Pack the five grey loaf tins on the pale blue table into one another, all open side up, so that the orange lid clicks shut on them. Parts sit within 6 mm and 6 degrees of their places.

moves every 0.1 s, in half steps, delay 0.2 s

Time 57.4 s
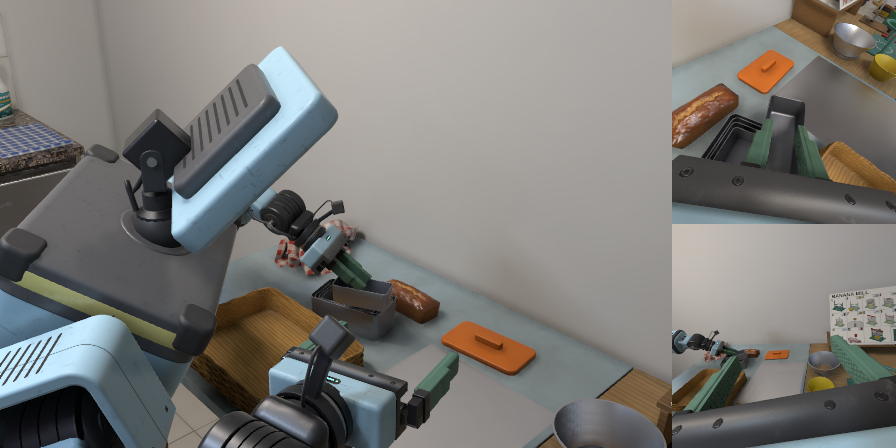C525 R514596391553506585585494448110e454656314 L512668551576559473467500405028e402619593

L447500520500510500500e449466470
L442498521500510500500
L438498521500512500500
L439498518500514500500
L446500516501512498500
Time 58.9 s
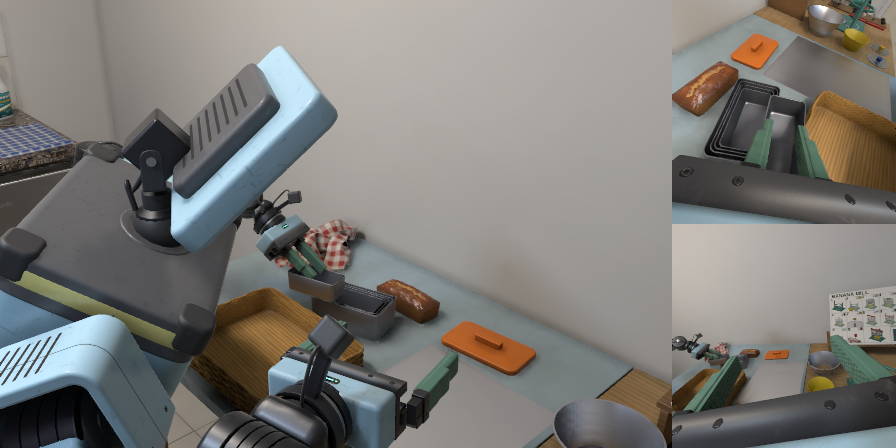C525 R514596390553507585585494448110e454656314 L492668562571559460451500413028e376619580

L565506520
L552516515
L532526511
L515528505
L504524501
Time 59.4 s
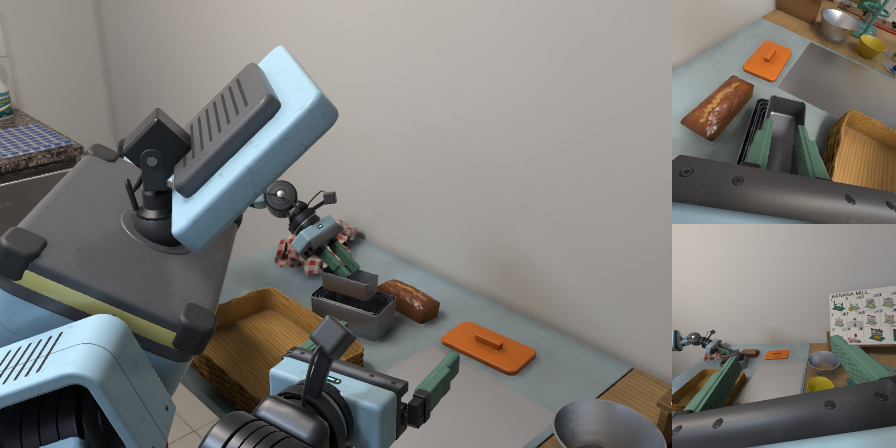C525 R514596391553507585585494448110e454656314 L508671567570559460451500413028e394620590

L499528502
L500532500
L498536499
L498538499e508514503
L500536500e509514503
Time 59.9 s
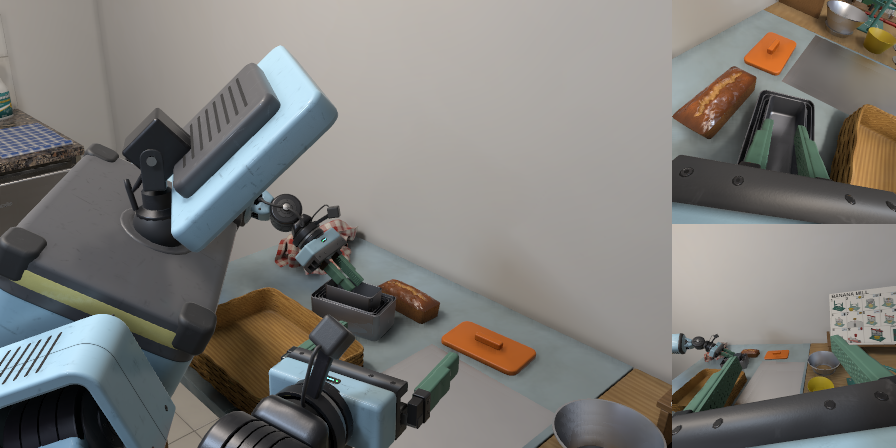C525 R514596390553507585585494448110e454656314 L509680567570559460451500413028e398622592

L500532500e509512503
L500520500
hold
hold
hold
